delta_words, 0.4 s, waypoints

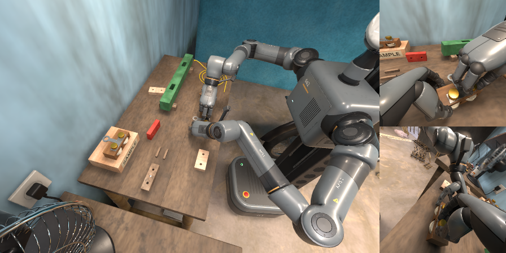R 127 619 579, 1 100 1, -30 1 -95, 15, tips 17 31 123, 25 61 124, 6 64 125, -13 40 62. L 102 646 508, 24 82 52, 97 -14 -22, 43, tips 17 -17 124, 26 -76 125, 6 -76 125, -14 -43 56. Base. Camera 674, 5 78 62, 100 -6 0

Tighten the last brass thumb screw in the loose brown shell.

R up 1 near 1 cw 49 close 14t501517495i500495499m500492497r500501495 L right 1 down 1 tipaway 0 close 14t502473494i500513497m500514496r500500500 B500500500
